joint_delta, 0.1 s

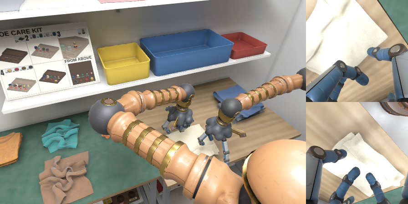R joints 30 81 -103 124 64 -86 7, 543 -19 105, 20 -1 -98, 2 100 0, 74, tips 0 -47 179, 139 0 161, 0 47 179, -3 0 161. L joints 38 92 -106 109 78 -72 -16, 667 122 117, 13 0 -99, 0 100 0, 74, tips 0 47 179, -21 0 142, 0 -47 178, -140 0 161. Torso joints 338. Base. Camera 19 506 920, 72 -27 -64, -35 -94 1

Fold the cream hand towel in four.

R476497508481517501496501t500500500i500500500m500501500r510500494 L475496502446535498462499i500500501m500500500r500500500 B500500500
